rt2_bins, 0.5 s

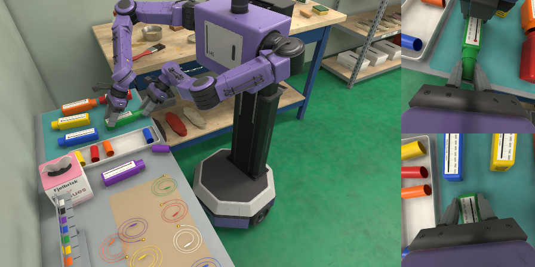R 548 -233 38, 50 -8 -86, -16 -99 0, 44. L 397 -210 25, 73 -11 -68, -15 -99 0, 29. Base. Camera 800 698 779, -45 -57 -69, -77 64 -3

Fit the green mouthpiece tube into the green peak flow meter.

0 128 128 128 128 128 128 98 127 128 128 128 127 128 147 128 128 128
